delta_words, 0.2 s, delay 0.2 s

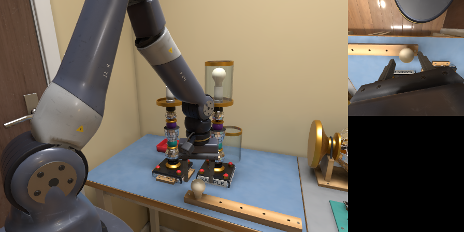R 61 371 570, 1 100 0, -99 1 13, 63. Base. Camera 458, -1 29 96, 100 4 0

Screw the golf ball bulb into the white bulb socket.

R left 2 down 32 away 1 tipaway 0 B500500500
